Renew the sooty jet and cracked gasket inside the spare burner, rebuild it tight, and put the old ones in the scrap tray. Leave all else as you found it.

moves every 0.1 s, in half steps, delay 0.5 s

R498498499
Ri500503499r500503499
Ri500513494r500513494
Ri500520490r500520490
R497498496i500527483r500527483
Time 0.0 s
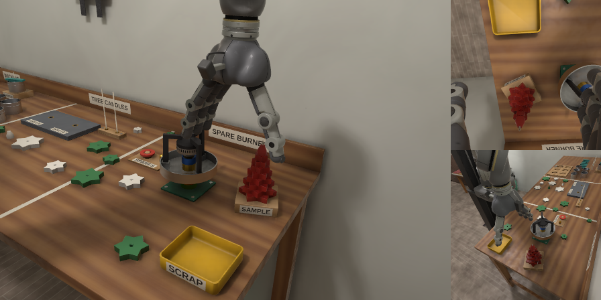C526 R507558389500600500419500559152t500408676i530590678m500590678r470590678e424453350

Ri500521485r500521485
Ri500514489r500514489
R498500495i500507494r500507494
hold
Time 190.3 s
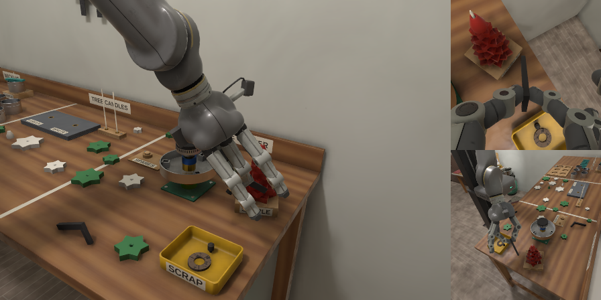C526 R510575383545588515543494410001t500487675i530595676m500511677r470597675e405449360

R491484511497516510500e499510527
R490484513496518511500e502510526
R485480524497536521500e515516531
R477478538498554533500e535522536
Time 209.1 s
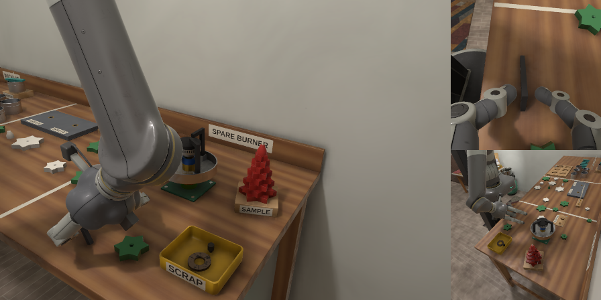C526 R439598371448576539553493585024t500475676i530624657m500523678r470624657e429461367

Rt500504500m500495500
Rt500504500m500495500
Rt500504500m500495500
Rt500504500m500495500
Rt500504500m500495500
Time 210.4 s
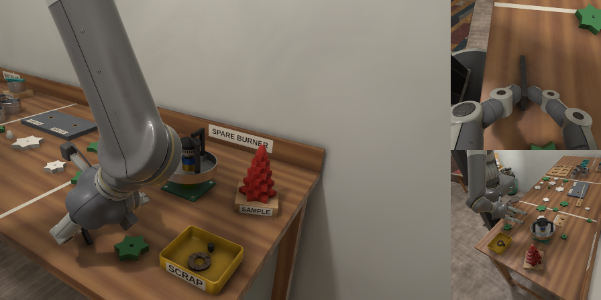C526 R439598371448576538553493585004t500483676i530624657m500510679r470624657e429461367

R511436525493494487500i500492505r500492505
R517426539489490478500i500492505r500492505
R523422549485488473500i500492505r500492505
R529426564483486465500i500492504r500492504
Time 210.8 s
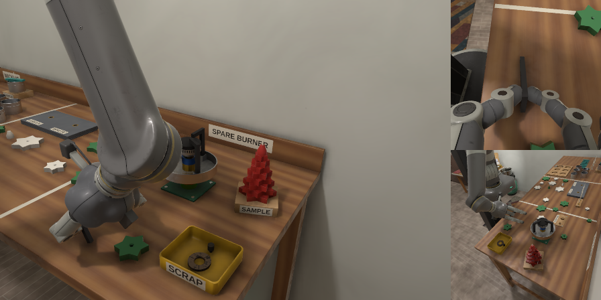C526 R439596371448576538553493585001t500485675i530615664m500509678r470615664e427459366

R535434577482482458500i500492504r500493504
R541442587482480451500i500494503r500494503
R548454600482476442500
R550470608483474436500
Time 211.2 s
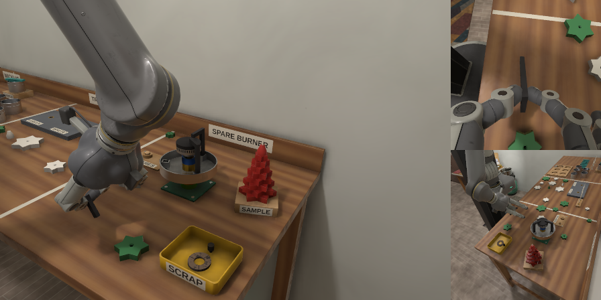C526 R442583377455583532548493588001t500485675i530606670m500509678r470605671e409450357

R549486610487476433500
R544498598491478438500
R537504578496480450500
R526504556498484462500
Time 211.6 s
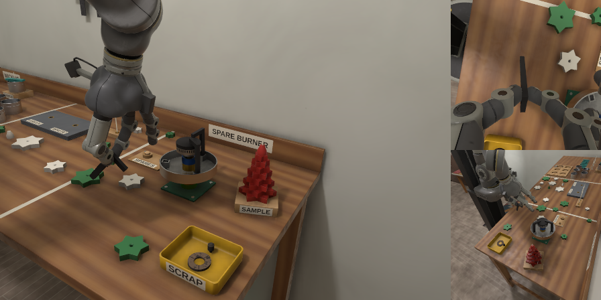C526 R451568393481597514533493594001t500485675i530596675m500509678r470597676e393444342

R515504531499490477500
R505506512500496488500
R503510499
R500516496501500498500
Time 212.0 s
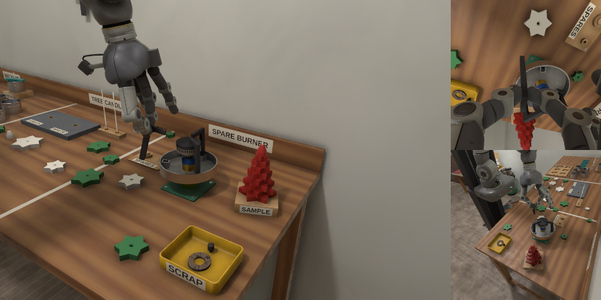C526 R463564416526596504511493599001t500485675i530595676m500509678r470595676e391445348

R499524497
R499522497
R497512496
hold
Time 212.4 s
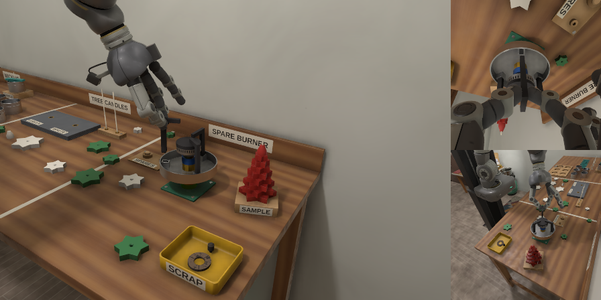C526 R467564425544590506502492600001t500485675i530595676m500509678r470595676e390446353

hold
R498500499
R498502499
R501506498500498500500
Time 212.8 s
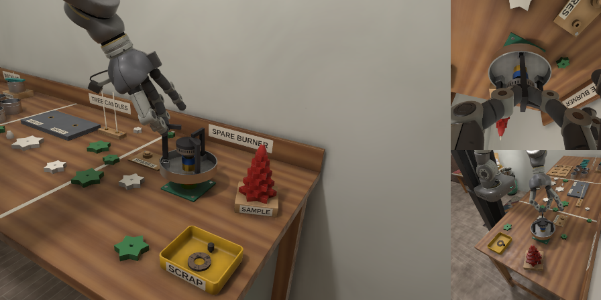C526 R468568425544589507502492600001t500485675i530595676m500509678r470595676e391446356

R501512498502496501500
R499516497
R499516497
R498516499
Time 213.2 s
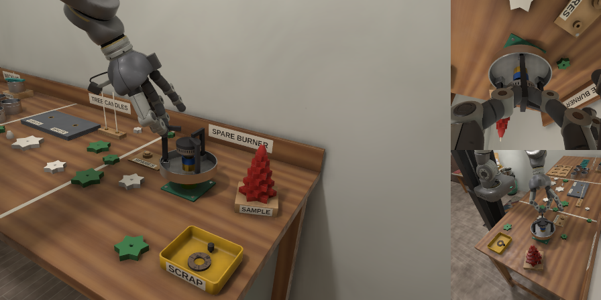C526 R467569425544589507501492600001t500485675i530595676m500509678r470595676e391446356

R497514498
R497508498
hold
hold
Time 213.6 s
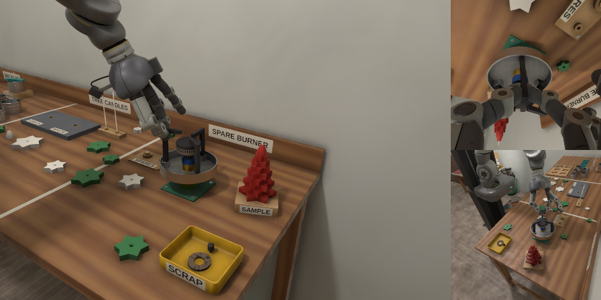C526 R468571425544590508500491600001t500485675i530595676m500509678r470595676e391446357

Rt500519491m500472484
R498504499t500508497m500487495
Rt500499500m500501500
R499502497t500498500m500501500
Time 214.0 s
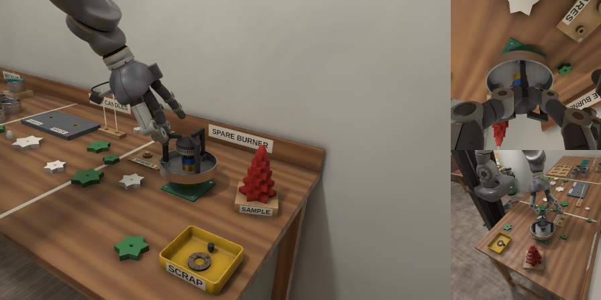C526 R468574425544590508500491600001t500485675i530595676m500509678r470595676e391447359

R499500497t500497500m500502500
R498496499t500496500m500503499
R498484499t500488500i500512494m500513499r500512493
R497470498t500481501i500517491m500521500r500519490
R492448498498500503500t500475500i500520487m500526500r500520488
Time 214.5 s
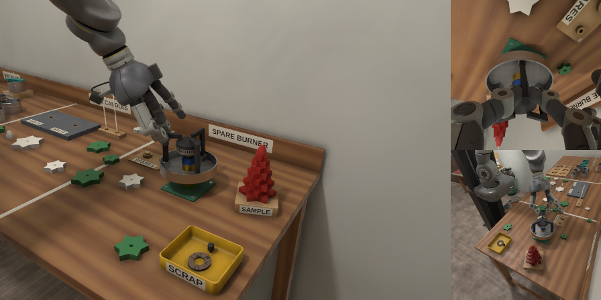C526 R468574425544590508500491600003t500484675i530595676m500511678r470595676e391447359

R484428500498500508500t500473500i500515490m500527500r500516489
R472416501497502519500t500472500i500513490m500527500r500506495
R462412499494502527500t500478500i500508493m500521500r500506495
R458420502496500528500t500488500i500504496r500506495
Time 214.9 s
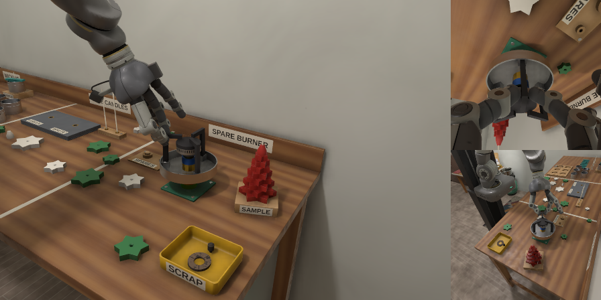C526 R468572425544590508500491600013t500479675i530597675m500516678r470597675e391447358

R462434502496500523500i500505496r500506495
R474454502497500519500i500505496
R483470502498500512500i500504496
R491486500i500501499
